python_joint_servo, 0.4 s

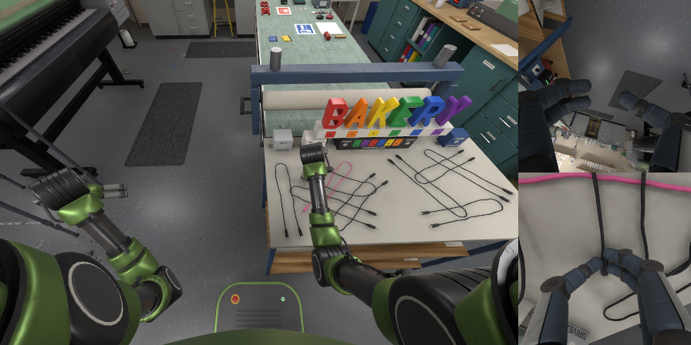R joints -5 14 99 -23 -80 -145, 595 -218 16, 0 0 -100, -84 54 0, 3, tips 0 -12 144, 12 7 146, -12 9 146. L joints 42 7 134 -12 -104 -120, 426 482 164, 48 -11 -87, -11 98 -19, 31, tips 0 25 130, 12 -24 131, -12 -24 131. Torso joints 575. Base. Head 0 55. Camera 105 1 750, 57 0 -82, 0 -100 0
right.servo_j([-0.087, 0.240, 1.733, -0.407, -1.402, -2.532])
right.gripper.move(0.003)
right.move_thumb(0.000, -0.012, 0.144)
right.move_index(0.012, 0.007, 0.146)
right.move_middle(-0.012, 0.009, 0.146)
left.servo_j([0.728, 0.120, 2.345, -0.212, -1.819, -2.092])
left.gripper.move(0.031)
left.move_thumb(0.000, 0.025, 0.130)
left.move_index(0.012, -0.024, 0.131)
left.move_middle(-0.012, -0.024, 0.131)
torso.move(0.575)
base.move(0.000, 0.000, 0.000)
head.move(-0.001, 0.960)

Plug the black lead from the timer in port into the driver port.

right.servo_j([-0.087, 0.242, 1.740, -0.405, -1.410, -2.536])
right.gripper.move(0.000)
right.move_thumb(0.000, -0.003, 0.141)
right.move_index(0.012, 0.002, 0.143)
right.move_middle(-0.012, 0.001, 0.143)
left.servo_j([0.729, 0.119, 2.346, -0.211, -1.818, -2.092])
left.gripper.move(0.032)
left.move_thumb(0.000, 0.025, 0.129)
left.move_index(0.012, -0.024, 0.130)
left.move_middle(-0.012, -0.024, 0.130)
